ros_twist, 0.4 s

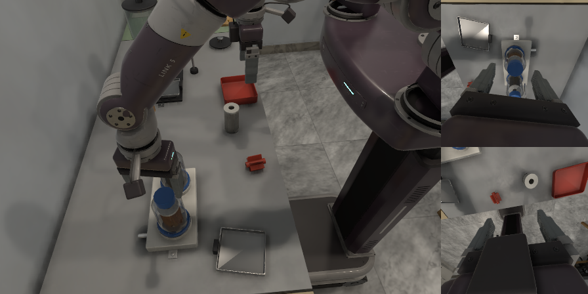R 331 -113 302, 0 0 -100, 0 -100 0, 94. L 556 195 241, 1 0 -100, 98 -19 1, 77. Base. Camera 431 506 709, -1 -65 -76, -100 8 -5

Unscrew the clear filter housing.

right_twist: {linear: {x: 0.000, y: 0.000, z: 0.000}, angular: {x: 0.00, y: 0.00, z: 0.00}}
right_gripper: {position: 0.094}
left_twist: {linear: {x: 0.013, y: -0.046, z: -0.037}, angular: {x: 0.01, y: 0.01, z: -1.88}}
left_gripper: {position: 0.071}
cmd_vel: {linear: {x: 0.000, y: 0.000}, angular: {z: 0.000}}
